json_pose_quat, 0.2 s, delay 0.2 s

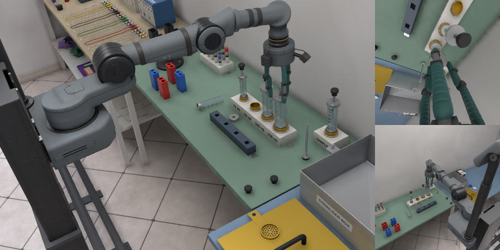R 741 -76 195, 2 -1 -100, 31 95 0, 52. Base. Camera -50 -1085 1069, 31 73 -60, 87 -48 -13
{"arm": {"position": [0.741, -0.076, 0.195], "rotation": [0.009, 0.156, 0.988, -0.004], "gripper": 0.052}, "base": [0.000, 0.000, 0.000]}

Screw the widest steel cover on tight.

{"arm": {"position": [0.744, -0.076, 0.194], "rotation": [0.014, 0.156, 0.988, 0.001], "gripper": 0.063}}
